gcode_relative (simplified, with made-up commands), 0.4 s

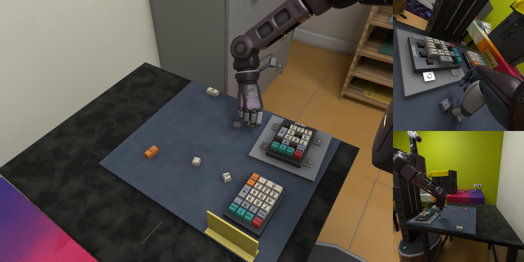R 395 -219 53, -1 0 -100, -63 78 0, 16, tips 14 20 91, 14 59 92, 5 37 62, -8 33 56, -18 33 50. Base. Camera 152 353 665, 43 -54 -72, -82 -56 -6

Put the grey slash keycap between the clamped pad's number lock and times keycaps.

G91 G1 X36.6 Y8.6 Z-17.0 A0.1 B-0.1 C-18.5 S16.1
